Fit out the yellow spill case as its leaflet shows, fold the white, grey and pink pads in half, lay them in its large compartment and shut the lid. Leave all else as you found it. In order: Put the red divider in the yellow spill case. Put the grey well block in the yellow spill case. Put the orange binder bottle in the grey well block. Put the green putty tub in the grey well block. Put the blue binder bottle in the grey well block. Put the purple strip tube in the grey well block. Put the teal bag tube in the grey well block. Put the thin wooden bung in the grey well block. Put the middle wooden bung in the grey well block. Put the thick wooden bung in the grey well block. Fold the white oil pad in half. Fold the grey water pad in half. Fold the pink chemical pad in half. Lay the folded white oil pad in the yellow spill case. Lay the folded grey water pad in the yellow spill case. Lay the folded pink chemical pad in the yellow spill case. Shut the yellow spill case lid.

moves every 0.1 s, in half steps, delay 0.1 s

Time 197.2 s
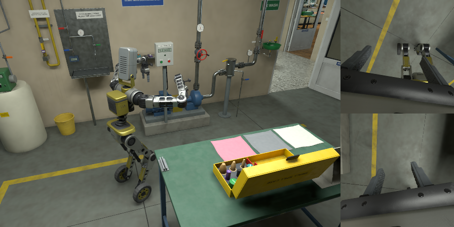C530 R540721709532593519551500414060e523694631 L444704780500600500547500411110e379675797

B542498436
B540498441
B536498445
B533498451
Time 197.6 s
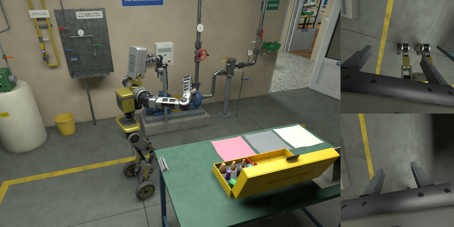C530 R559721693535593512533500406060e527694619 L479704780500600500529500404110e418675810

B529499457
L498500501 B525500462
R499500503 B520500468
B517500475
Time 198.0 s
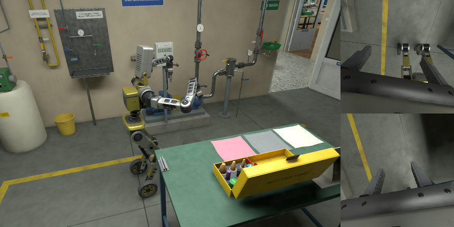C530 R570721679537593508520500402060e529694611 L502704777500600500516500401110e446675814

B513499481
L498500501 B508500487
B504500494
R498498501 B504500499
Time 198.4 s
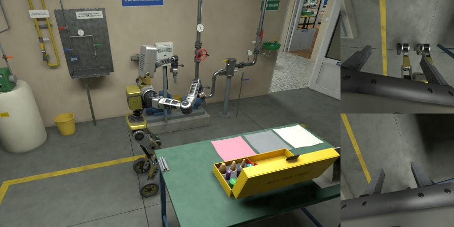C530 R575721673537593505514500401060e529694607 L513704774500600500509500400110e459675815

B510500500
B519500500
B528500500
B537500500
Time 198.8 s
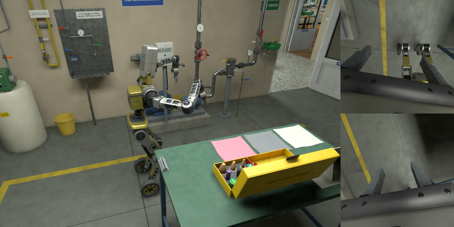C530 R578721674537593505514500401060e533694608 L516703775500600500509500400110e463675816

B545500500
B551500500
B557500500
B562500500
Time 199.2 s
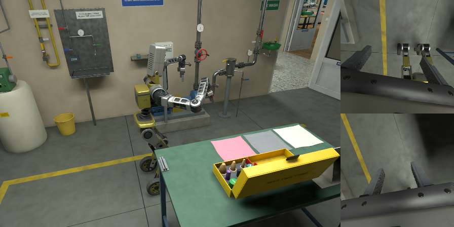C530 R596721679537593505514500401060e551694613 L534704781500600500509500400110e481675822

B566500500
B569500500
B571500500
B571500500
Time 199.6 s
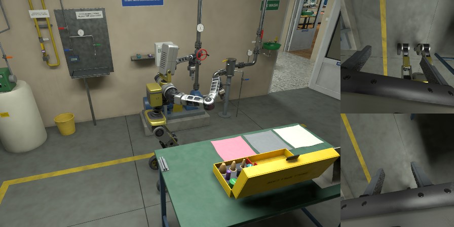C530 R623721688537593505514500401060e577694622 L561704789500600500509500400110e507675830

B570500500
B568500500
B565500500
B561500500
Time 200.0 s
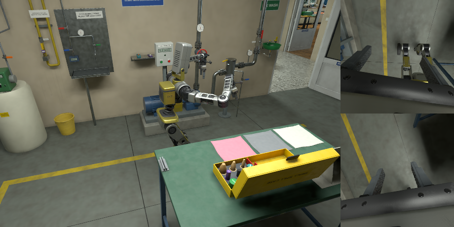C530 R651721697537593505514500401060e606694631 L589704798500600500509500400110e536675839

B556500500
B550500500
B543500500
R498498501 B535500500
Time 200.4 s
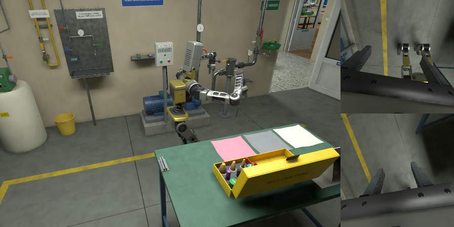C530 R675721704537593505514500401060e629694638 L613704806500600500509500400110e559675846

B526500500
B517500500
B509500500
B504500497
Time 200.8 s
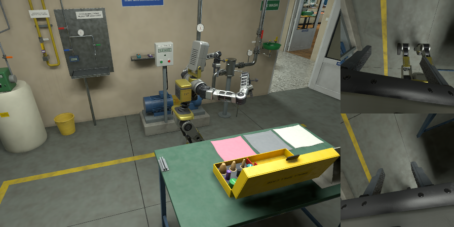C530 R686721708537593505514500401060e641694642 L624704809500600500509500400110e571675850

B505500491
B510500481
B517500472
R501502497 B522499463
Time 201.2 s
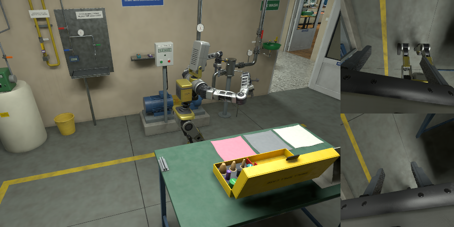C530 R688720705537593504512500401060e641694640 L629703808500600500507500400110e577675850

R501502497 B527499455
L502500499 B531499447
B535498440
L502500499 B538497434
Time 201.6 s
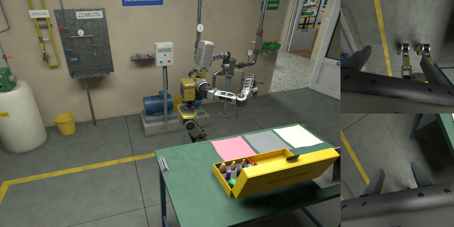C530 R694721689538593499499500400060e639694631 L649703799500600500494500400110e603675848

B541497429
R499500498 L501500497 B543497425
R499500498 B545497421
B547497419
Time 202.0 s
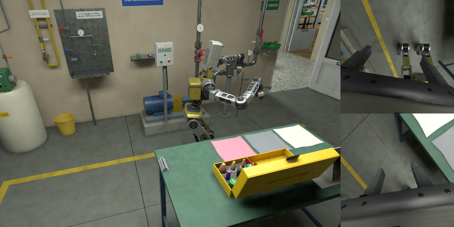C530 R700721663537593492478500402060e634694617 L679704780500600500473500404110e644675837

B548497417
B548496417
B547496417
B547496419
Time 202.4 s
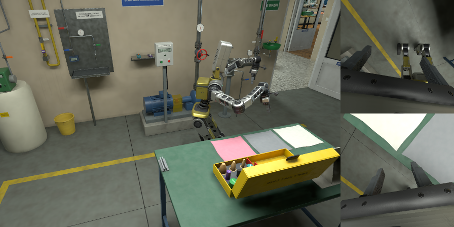C530 R700721631533593483455500411060e625694603 L708704750500600500450500413110e688675814

B545497421
B543497425
B540497430
B537498435
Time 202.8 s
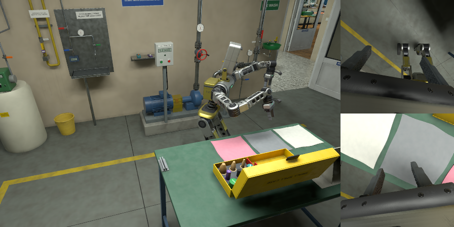C530 R692721602528593476435500424060e612694592 L728704715500600500431500427110e723675783

B534498441
R501500502 B530499449
B525499457
B520499465
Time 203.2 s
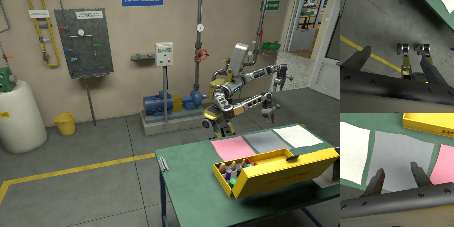C530 R682721581524593471423500437060e602694586 L737704687500600500420500441110e744675754

L499498503 B515500473
R501498502 B510500482
L500500504 B505500491
R501498502
